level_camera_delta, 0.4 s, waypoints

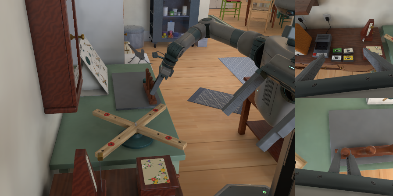R 37 668 1380, -42 91 2, 6 0 100, 17. L 217 335 527, -66 73 -17, -27 -2 96, 128. Base. Camera 743, 1 46 89, 100 -1 0

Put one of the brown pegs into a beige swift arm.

R497469496500500500484 L500500500500500500500 B500500500
